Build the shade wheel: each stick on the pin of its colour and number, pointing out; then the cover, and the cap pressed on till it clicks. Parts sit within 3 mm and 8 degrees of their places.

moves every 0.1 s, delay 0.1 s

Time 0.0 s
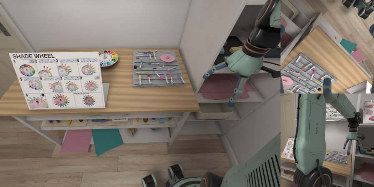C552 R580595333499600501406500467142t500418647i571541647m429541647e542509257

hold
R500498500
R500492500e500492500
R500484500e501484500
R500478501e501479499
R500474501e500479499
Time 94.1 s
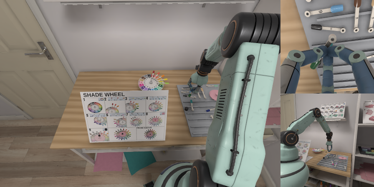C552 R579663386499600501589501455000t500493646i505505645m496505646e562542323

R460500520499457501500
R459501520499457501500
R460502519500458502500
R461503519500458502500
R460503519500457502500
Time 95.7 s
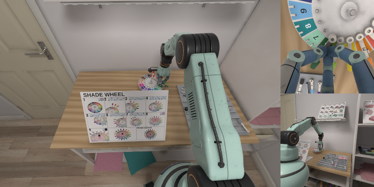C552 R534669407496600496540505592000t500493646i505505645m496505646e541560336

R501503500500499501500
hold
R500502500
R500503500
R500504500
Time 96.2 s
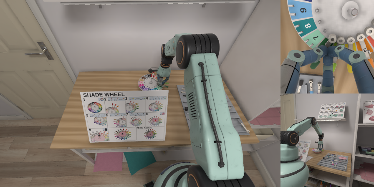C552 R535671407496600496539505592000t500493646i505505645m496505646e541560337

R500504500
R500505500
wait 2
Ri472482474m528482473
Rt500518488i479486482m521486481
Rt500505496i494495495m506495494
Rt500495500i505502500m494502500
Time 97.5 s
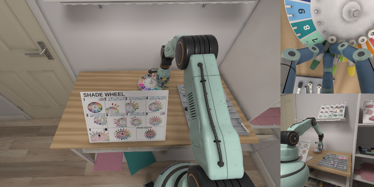C552 R535672407496600496539505592010t500485647i512507646m493506645e541561337

Rm491503503
hold
R501500500m490503504
R501495500m490503504
R504490500m489502504
R516486501501497499500m493501503
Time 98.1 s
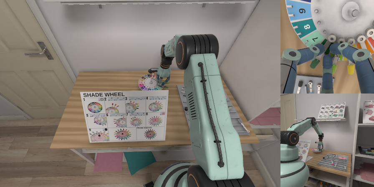C552 R536669407496600496538505592015t500486647i512507647m482508648e541560336

R530485502501494498500t500498500i502501500m501500499
R544488503501491498500m504500498
R554490505501489498500
R558493505501488498500
R559495504502488498500
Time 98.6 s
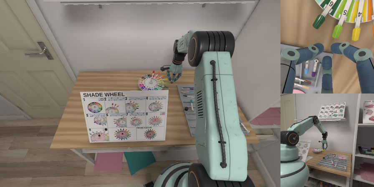C552 R560664409499600498522502598016t500485647i514508647m485509647e553558335

R559497504502488497500
R558499504501488497500
R559501504501488497500
R560502504501488497500
R559504504501488497500
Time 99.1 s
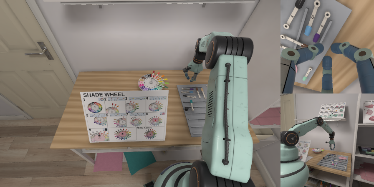C552 R593664412504600501499499600016t500484647i514508647m485509647e568563335

R557507504501489496500
R558511505501489496500
R555515505501489497500
R547519504501490497500
R535520502500493497500
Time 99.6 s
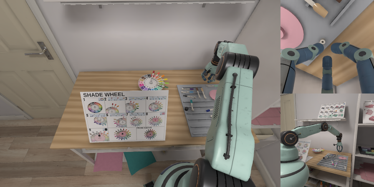C552 R623670414508600504478498597016t500484647i514508647m485509647e583581336

R521517502500496498500
R509513502
R503507501
R500503500
hold
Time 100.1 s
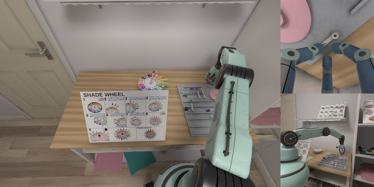C552 R629676414510599504474499597016t500484647i514508647m485509647e586590336

hold
R500502500501502500500
R500505501501504501500
R499510501501507501500
R499513501501508501500
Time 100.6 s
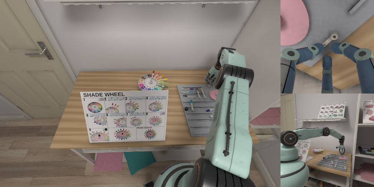C552 R629678415509599505480497598016t500484647i514508647m485509647e586591337

R499511500500506500500
R500507500500502500500
R500503500
hold
hold
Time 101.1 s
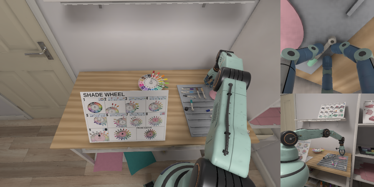C552 R628682415509599505485497599016t500484647i514508647m485509647e586594337

Rt500506500i496498500m505497500
hold
Rt500506500i496498500
Rt500506500i495497500m505497500
Rt500501500m505497500
R500501500i495497499m505497499
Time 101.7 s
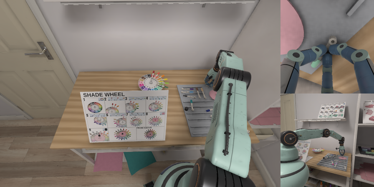C552 R628682415509599505485497599004t500492648i509506647m491506648e586594337

Rt500503498i498498498m503498498
Rt500513493i487491490m514491490
Rt500523487i476485480m525485480
Rt500527482i469481472m531481471
hold
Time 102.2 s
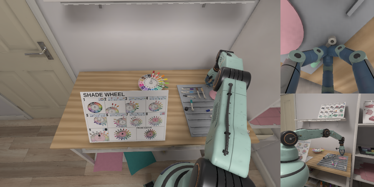C552 R628682415509599505485497599000t500494646i505506646m495506646e586594337

hold
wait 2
R500500500
R500497500
R500493501
R500488501
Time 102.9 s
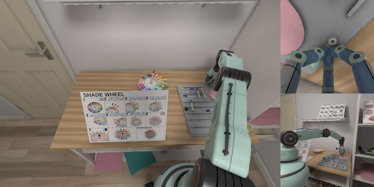C552 R628680415509599504485497599000t500494646i505506645m495506646e586593337

R500486500
R500490500
hold
hold
hold
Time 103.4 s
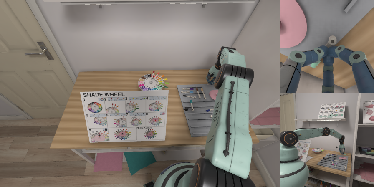C552 R628676415509599505485497599000t500494646i505506645m495506646e586590337

R499494499
R496487499500501500500
R486479498500504500500
R473475497499507501500
R459474495499511501500
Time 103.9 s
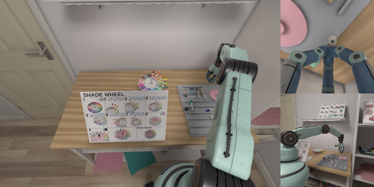C552 R622668414509600504491497600000t500494646i505506645m495506646e582579336

R448477493499514501500
R441481492499515501500
R439486492499516501500
R439492492499516502500
R438495493499516502500
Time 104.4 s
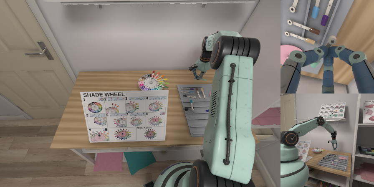C552 R587659409507600500523498597000t500494646i505506645m495506646e565558333

R438498493499516501500
R438501493498517501500
R438504492498517501500
R439506492499516501500
R439508492499516501500
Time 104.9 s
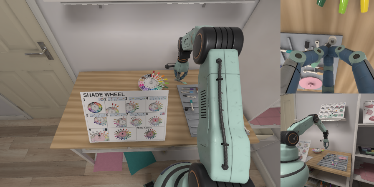C552 R553660405506600496552500586000t500494646i505506645m495506646e548553332

R442511493499515501500
R450514494499513501500
R460516495499511500500
R475515497499507500500
R489512499500503501500
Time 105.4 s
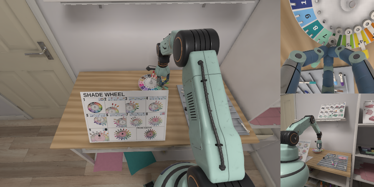C552 R532667402505600493567502574000t500494646i505506645m495506646e537556334

R496506500
R499502500
hold
hold
R501502500499500501500
R501504500
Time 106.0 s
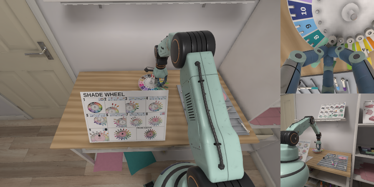C552 R531669402504600493568502574000t500494646i505506645m495506646e536558335

R500504500499501501500
R500502500
R500502500500500500500
R500503500
R500505500
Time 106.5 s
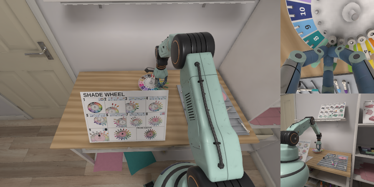C552 R531671402503600492568504573000t500494646i505506645m495506646e537559335

R500505500
R500503500
Rm529481472
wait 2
Rt500523484i474482477m526482476
Rt500512492i486489489m514489488
Rt500498498i501498498m499498498
Rt500492500i507502501m493502501
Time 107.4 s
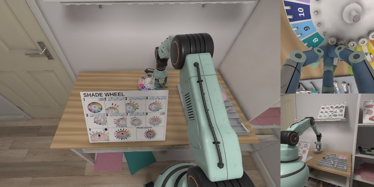C552 R531672402503600492568504573000t500493646i505505645m495505646e537560336

Rt500492501
Rt500493502
Rt500497501i503501501m496502501
Rt500500501i503501501m496501501
Rt500501500m495501502
Ri504501502
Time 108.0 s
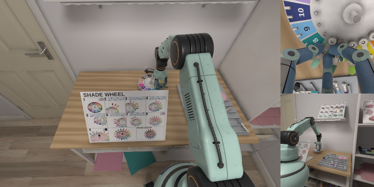C552 R531672402503600492568504573009t500486647i510507646m490506645e537560336

Rm495502503
R500498500i504501502
R500492500i505501502m494502503
R506487496500493500500
R515485490500482501500i500500499m499500500
R524485483500471502500t500498500i500501499m500500499
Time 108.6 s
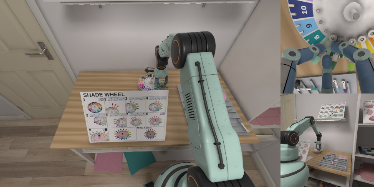C552 R533668400503600492562504578016t500486647i515507648m485508648e538554333

R531488478500462503500m501500498
R536492476499456503500
R537495475499455502500
R537497474499455502500
R536498474499455502500
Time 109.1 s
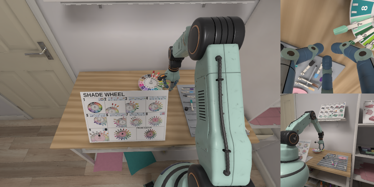C552 R553663387503600496482505598016t500484647i514508647m486508646e547542325

R536501475499454502500
R536503475499454501500
R537507474500455501500
R536510475500455501500
R533514477499459500500
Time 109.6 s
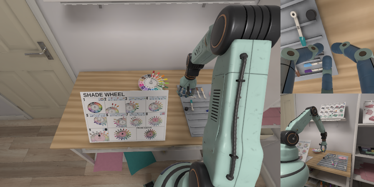C552 R573666373503600499413503550016t500484647i514508647m486508646e558536319

R527517481499466500500
R519518487500475500500
R510515493500487499500
R504510497500495499500
hold
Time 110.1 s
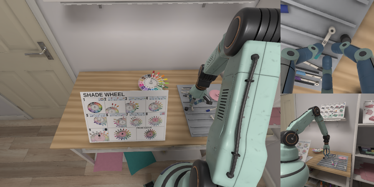C552 R582674366503600500401503513016t500484647i514508647m486508646e563539320

hold
R500500500500500500500
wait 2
R500502500
R500505500
R500509500
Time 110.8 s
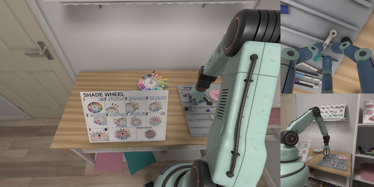C552 R582675366503600500401503513016t500484647i514508647m486508646e564540321

R500512500
R500510500
R500507500
hold
hold
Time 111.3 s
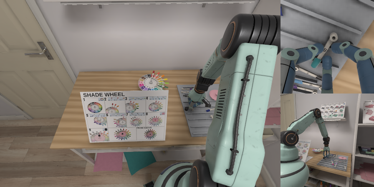C552 R582680366503600500401503513016t500484647i514508647m486508646e564543323

R500500500t500505500i495497500m504498500
hold
Rt500505500m504498500
Rt500505500i495497500m504498500
Rt500505500i495497500m504498500
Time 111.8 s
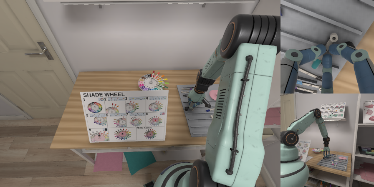C552 R582680366503600500401503513006t500489647i510506647m490506647e564543323

Rt500500499i495497500m504497500
Rt500499499i500499499m505497500
Rt500501499i498498498m503497499
Rt500512495i486492491m512493492
Rt500522488i474485480m523486480
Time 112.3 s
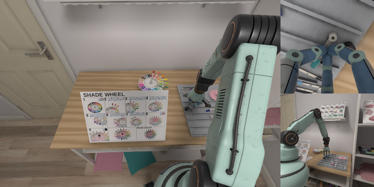C552 R582680366503600500401504513000t500492646i507504647m494504647e564543323

Rt500527482i467481470m530482471
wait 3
R500500500
R500497500
R500493500
R500488500
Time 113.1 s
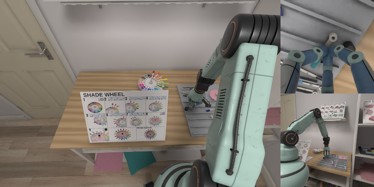C552 R582678366503600500401503513000t500493646i505504646m495504646e564542322

R500486500
R500491500
R500497500
hold
hold
R499495501500502501500
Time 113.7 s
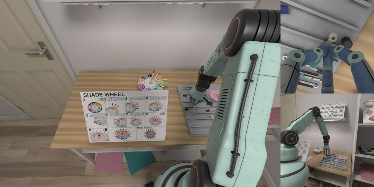C552 R582674366503600500401503513000t500493646i505504646m495504646e563539320

R496489502500505501500
R489485506500514500500
R482482510500524500500
R475483514500533501500
R470486517501540502500
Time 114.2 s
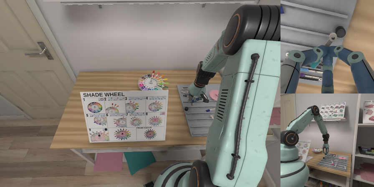C552 R575666371502600499411502546000t500493646i505504646m495504646e559536318

R467489519501543502500
R467492518500544501500
R468496518500544501500
R467498519500545502500
R467499519499544502500
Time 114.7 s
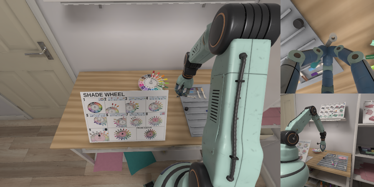C552 R558662380499600499467501594000t500493646i505504646m495504646e550537321

R467501518499544502500
R467502518499544501500
R468503518499544501500
R468505518499544502500
R468507518498543502500
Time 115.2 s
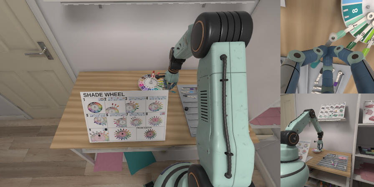C552 R538664391495600498556504583000t500493646i505504646m495504646e542544326

R472509516498537501500
R478510512499530501500
R486510508500520501500
R493508505500511500500
R497505502500505500500
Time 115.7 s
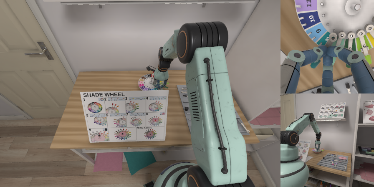C552 R528668396493600498587507548000t500493646i505504646m495504646e538551331

hold
hold
hold
R500502500
R500503500
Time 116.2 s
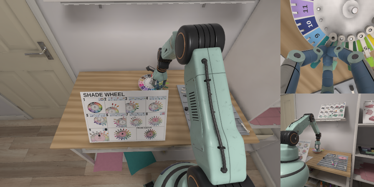C552 R527669397493600498589507546000t500493646i505504646m495504646e538551331

R500503500
hold
R500502500
R500504500
R500505500
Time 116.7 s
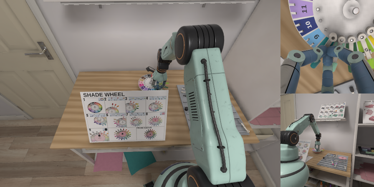C552 R527671397493600499589507546000t500493646i505504646m495504646e538552332

R500505500
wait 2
Rt500526482i470481471
Rt500519487i477485480m522486481
Rt500505496i493495494m506495494
Rt500495500i506502500m495502500
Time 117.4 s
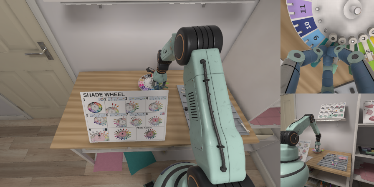C552 R527672397493600498589507546000t500492646i505504646m495504646e538552332

R500501500t500493501i507503501m493503501
Ri506503501
Rm494503502
Rt500499500m494503503
Rm493504503
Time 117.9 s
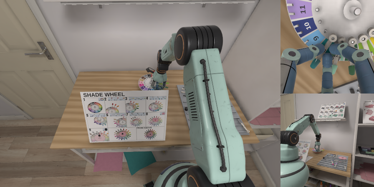C552 R527672397493600498589507546010t500486647i512507647m491505645e538552332

Rm492504503
Rm491504504
Rm491505504
Rm491505504
R501500500m490505505
R501495500
R503489500500498499500m490506505
R515484501500490499500m497502501
R529482502501480498500t500498500i502501500m502499498
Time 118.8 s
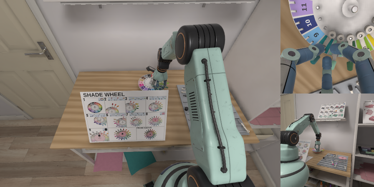C552 R532666397494600498583506555017t500486647i512507647m482510649e539550330

R542485503501470497500m504498497
R551491503500463497500
R555496504500460496500m502499499
R556501504500460496500
R555508504499460496500
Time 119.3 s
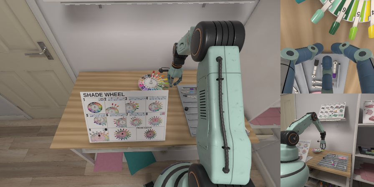C552 R561664399502600498527501596016t500484647i514508647m486508647e550549330

R553515503498461496500
R542522503498469497500
R531525502499477497500
R518522501499487498500
R507516501500495499500
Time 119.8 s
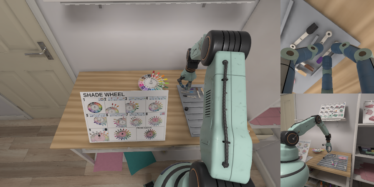C552 R578675400507600497483504598016t500484647i514508647m486508647e560558334

R501508501
hold
R500500500500500500500
R500500500
hold
R501502500500502501500
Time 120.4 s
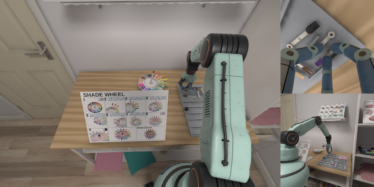C552 R579676400507600498483503598016t500484647i514508647m486508647e560559335

R502505500500505503500
R504510500499508505500
R505512501499509506500
R504511501500506504500
R501507500
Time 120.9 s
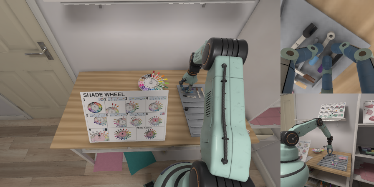C552 R580681401499600497495503600016t500484647i513507646m486508647e564564337

R500504499
hold
Rt500504500i496498500m504498500
hold
Rt500504500i496498500m504498500
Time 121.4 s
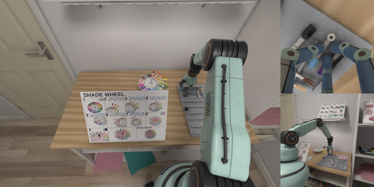C552 R580682401499600497495503600010t500487646i511506647m489506647e564564337

Rt500505500i496498500m505497500
Ri496498500
Rt500505500i496498500m505497500
Rt500505500i495497500m505497500
Ri497498499m501499499
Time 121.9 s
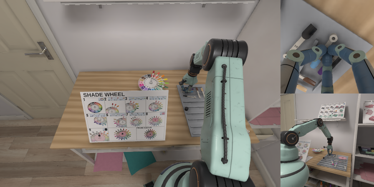C552 R580682401499600497495503600001t500492647i507505647m493504648e564564337

Rt500511494i486491491m515491490
Rt500521487i473484479m527484479
Rt500528480i467480468m534480468
Ri467480469m533480469
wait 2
R500501500
R500498500
R500494500
